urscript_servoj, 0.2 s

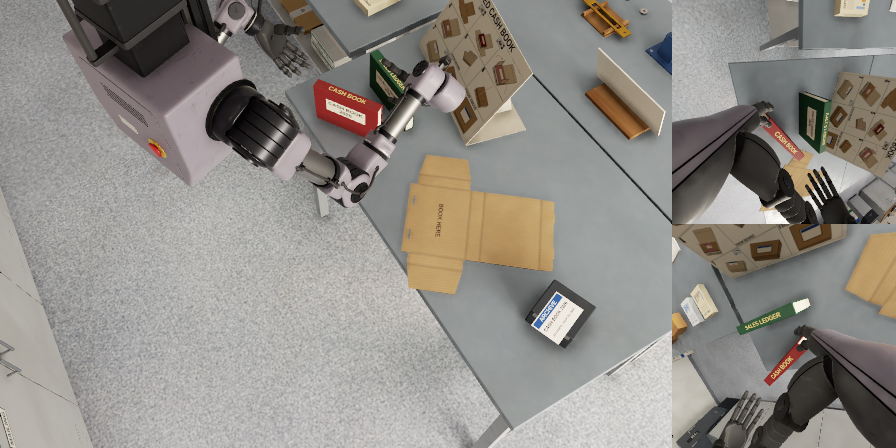R joints 21 8 92 60 -101 93, 526 -121 284, -12 99 -7, 25 -3 -97, 96, tips 23 -32 114, 30 143 97, 5 134 117, -20 145 97, -45 124 83. L joints 1 4 118 46 -89 113, 474 116 283, 29 -95 -7, -21 -14 97, 96, tips 23 32 114, 30 -143 97, 5 -134 118, -20 -145 97, -44 -122 85. Torso joints 629. Base. Camera -357 -807 1581, 33 34 -88, 66 -75 -5
servoj([0.3746, 0.1391, 1.6037, 1.0443, -1.7682, 1.6168]) # right
rq_move(0) # right
set_thumb([0.023, -0.032, 0.114]) # right
set_index([0.030, 0.143, 0.097]) # right
set_middle([0.005, 0.134, 0.117]) # right
set_ring([-0.020, 0.145, 0.097]) # right
set_little([-0.045, 0.124, 0.083]) # right
servoj([0.0141, 0.0651, 2.0645, 0.8054, -1.5448, 1.9636]) # left
rq_move(0) # left
set_thumb([0.023, 0.032, 0.114]) # left
set_index([0.030, -0.143, 0.097]) # left
set_middle([0.005, -0.134, 0.118]) # left
set_ring([-0.020, -0.145, 0.097]) # left
set_little([-0.044, -0.122, 0.085]) # left
set_torso([0.629])
set_base([0.000, 0.000, 0.0000])

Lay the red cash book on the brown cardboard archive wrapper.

servoj([0.3782, 0.1422, 1.6257, 1.0511, -1.7802, 1.6386]) # right
set_thumb([0.023, -0.032, 0.113]) # right
set_index([0.030, 0.143, 0.096]) # right
set_little([-0.045, 0.124, 0.084]) # right
servoj([0.0213, 0.0666, 2.0844, 0.8060, -1.5626, 1.9833]) # left
set_index([0.030, -0.143, 0.096]) # left
set_little([-0.045, -0.122, 0.085]) # left
set_torso([0.612])
set_base([0.000, 0.000, -0.0002])
